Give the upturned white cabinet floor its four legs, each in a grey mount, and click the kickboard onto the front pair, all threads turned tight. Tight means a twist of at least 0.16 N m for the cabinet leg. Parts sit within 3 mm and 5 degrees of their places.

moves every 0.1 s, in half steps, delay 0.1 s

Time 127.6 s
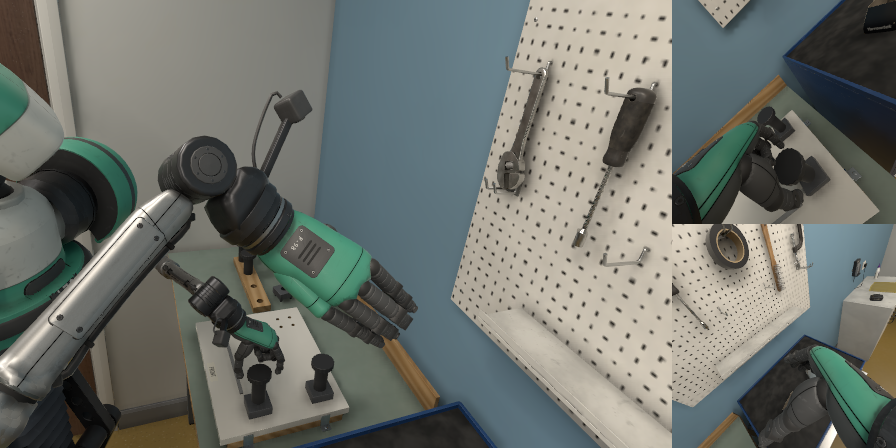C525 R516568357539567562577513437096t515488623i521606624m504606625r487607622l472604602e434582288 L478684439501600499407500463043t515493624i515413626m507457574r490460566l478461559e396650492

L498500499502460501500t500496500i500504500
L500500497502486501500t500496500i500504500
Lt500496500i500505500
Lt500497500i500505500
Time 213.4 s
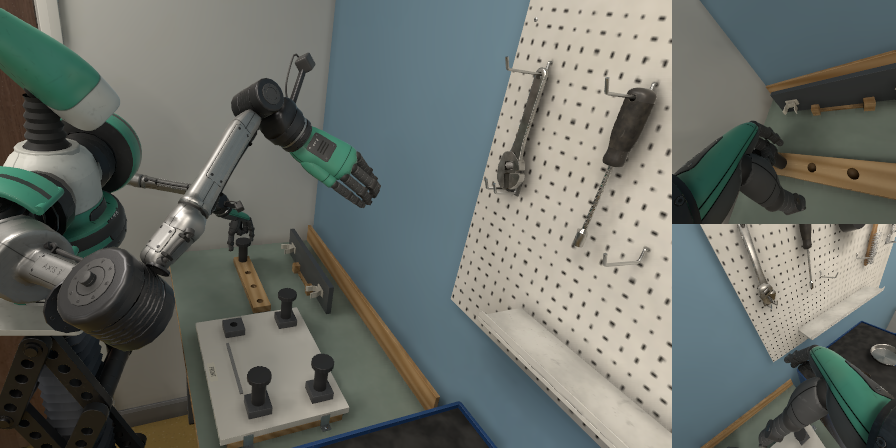C525 R512568443525567570589513456096t515488623i521606624m504606625r487607622l472604602e447582358 L440686586507600494442499418054t515501625i515406626m506457574r490460566l479461560e337625562

L493494587511530509500e512462525
L496514558507520505500e512480516
L497528527
L498524507
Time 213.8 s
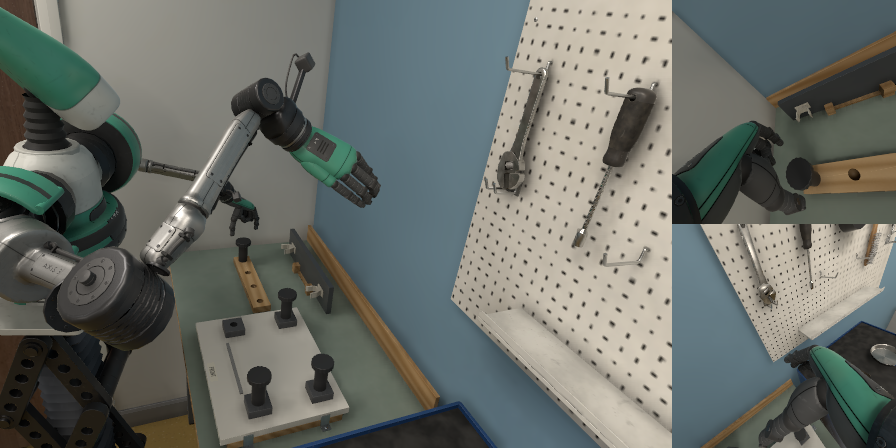C525 R512568443525567570589513455096t515488623i521606624m504606625r487607622l472604602e447582358 L439685604500600499426500432054t515501625i515406626m506457574r490460566l479461560e340617568

hold
hold
hold
L501518499t500495500i500504500
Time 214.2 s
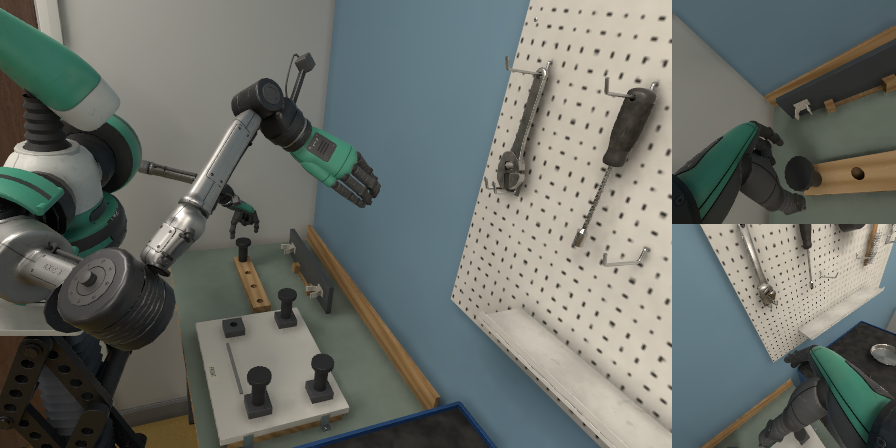C525 R512568443525567570589513455096t515488623i521606624m504606625r487607622l472604602e447582358 L438688605500600500426500433054t515501625i515406626m506457574r490460566l479461560e340618568

L501536499t500489500i500510500
L503538500501500501500t500489500i500510500
L501530499t500489500i500510500
L500516500t500502500i500510500
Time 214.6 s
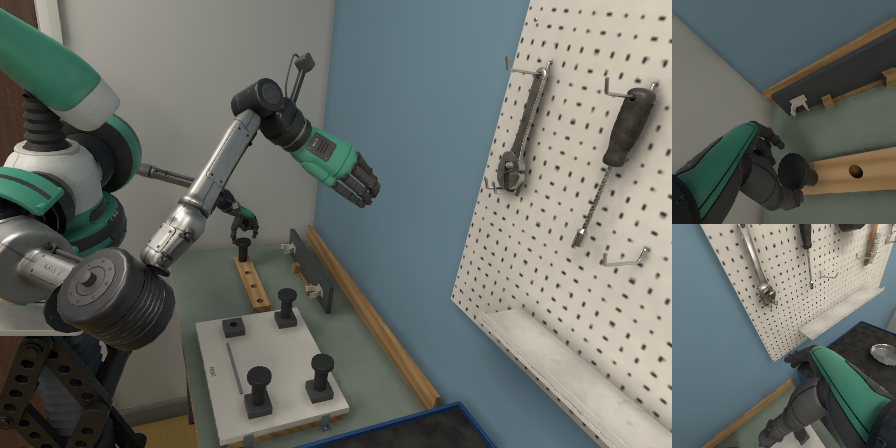C525 R512568443525567570589513455096t515488623i521606624m504606625r487607622l472604602e447582358 L439694605500600500426500433041t515492625i515415626m506457574r490460566l479461560e342619568

Li500511500
Lt500495499i500504499r500500499l500500499
Lt501482498i502510498m500500497r500500497l501500498
Lt501475497i502516496l501500497
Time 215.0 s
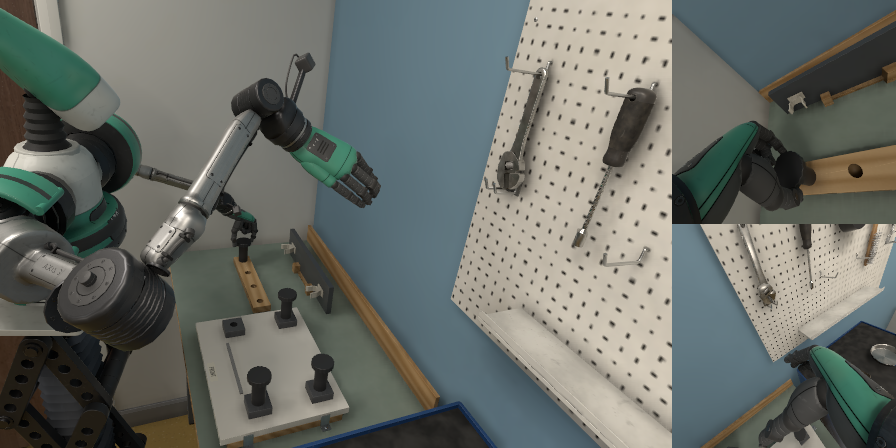C525 R512568443525567570589513455096t515488623i521606624m504606625r487607622l472604602e447582358 L439696605500600500426500433035t515491625i515425626m506457574r490460566l478461560e343620568

Lt501479497i502519496m500500497r500500497
Lt501479497i502521495m500500497r500500497l501500497
Lm500500497r500500497
Lm500500497r500500497l501499498
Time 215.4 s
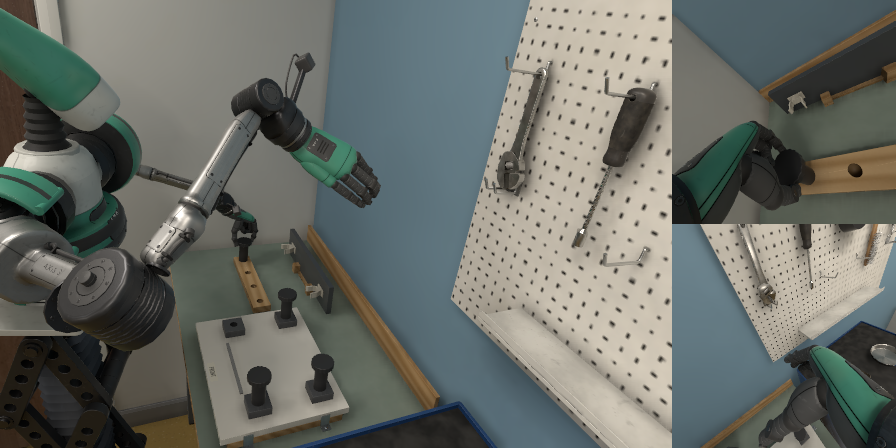C525 R512568443525567570589513455096t515488623i521606624m504606625r487607622l472604602e447582358 L439696605500600500426500433031t515487624i515424625m506456570r490460562l479461556e343620568

Lm500500497r500500497l500500498
hold
Lm500500497r500499498l500499498
hold
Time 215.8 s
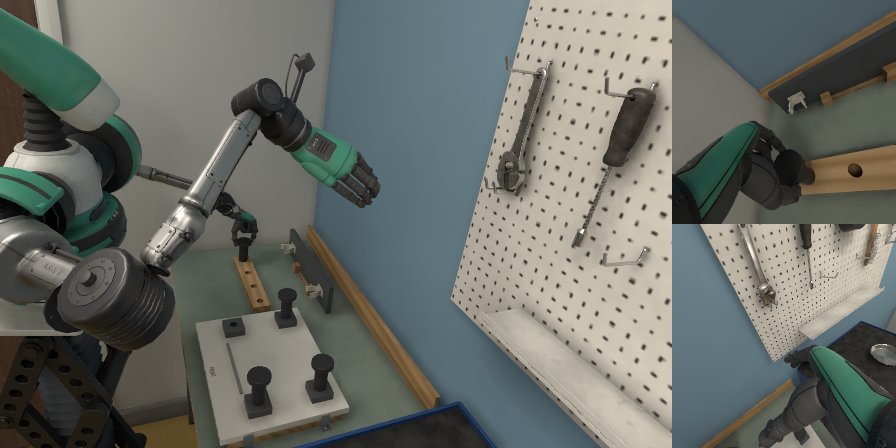C525 R512568443525567570589513455096t515488623i521606624m504606625r487607622l472604602e447582358 L439696605500600500426500433031t515487624i515425625m506456566r491461559l479461553e343620568

L503498500
Lm500499498r499499499l500499499
hold
hold
L500476500r500499499l500499499
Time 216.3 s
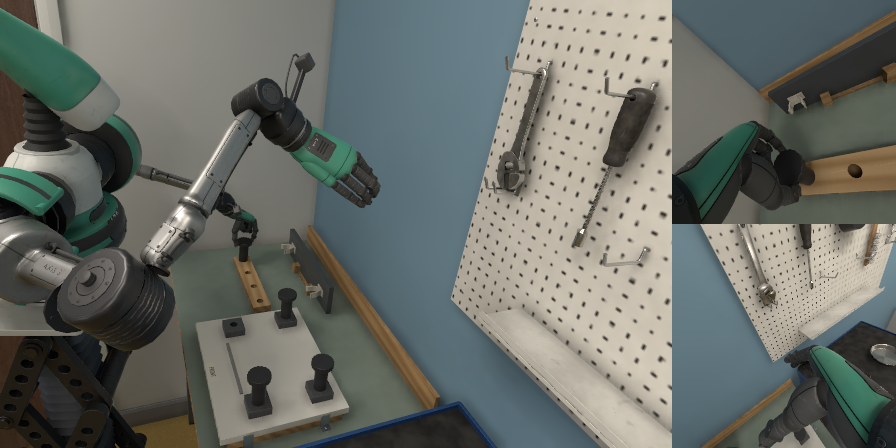C525 R512568443525567570589513455096t515488623i521606624m504606625r487607622l472604602e447582358 L439696605499600500426499433032t515487624i515425625m506456563r490459557l479459552e343620568

L500454494e487484501
L503454468e483490496
L507468439r500498499e485502492
L508478417e488510489
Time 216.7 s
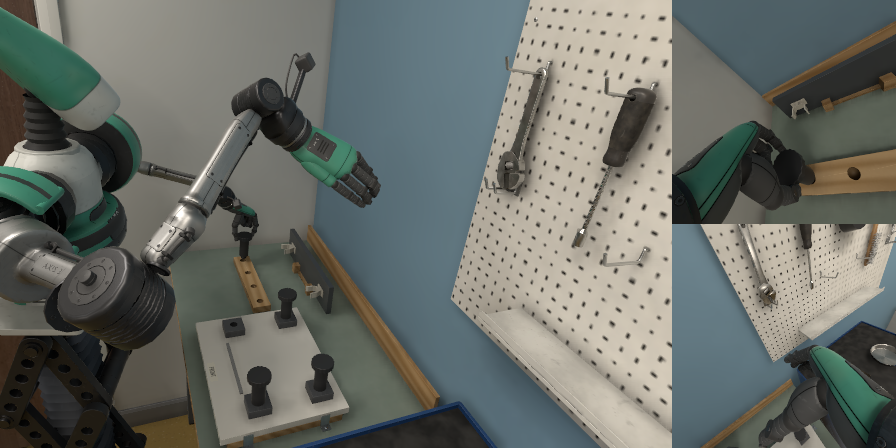C525 R512568443525567570589513456096t515488623i521606624m504606625r487607622l472604602e447582358 L439689602500600500426500433032t515487624i515425625m506455563r490458556l478458551e341618568

L511484401
L512486394
L512488394
L514488396e517510504
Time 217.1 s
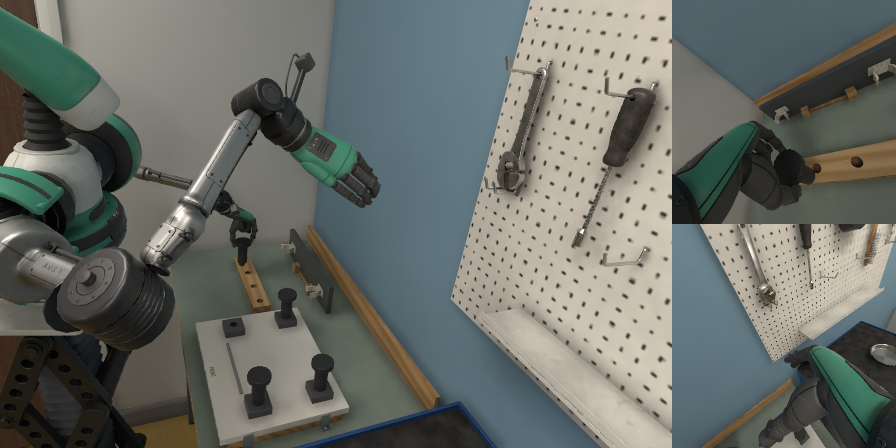C525 R512568443525567570589513455096t515488623i521606624m504606625r487607622l472604602e447582358 L442685582500600500426500433032t515487624i515425625m506455563r490457556l478458551e339621566

L514488396499502501500e528506510
L512488394e535510509
L512488394e541520506
L514488396
